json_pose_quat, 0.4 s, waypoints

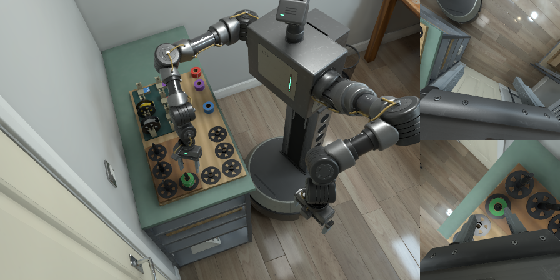R 599 -25 149, 25 23 -94, 60 -80 -3, 61. L 438 490 366, 0 0 -100, 0 100 0, 110. Base. Camera 834 691 1500, -24 -48 -84, -79 60 -12
{"right": {"position": [0.599, -0.025, 0.149], "rotation": [0.069, -0.935, -0.309, -0.159], "gripper": 0.061}, "left": {"position": [0.438, 0.490, 0.366], "rotation": [0.000, 0.000, -1.000, 0.001], "gripper": 0.110}, "base": [0.000, 0.000, 0.000]}

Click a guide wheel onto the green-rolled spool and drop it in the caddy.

{"right": {"position": [0.553, -0.007, 0.131], "rotation": [0.132, -0.887, -0.342, -0.279], "gripper": 0.041}, "base": [0.000, 0.000, 0.001]}
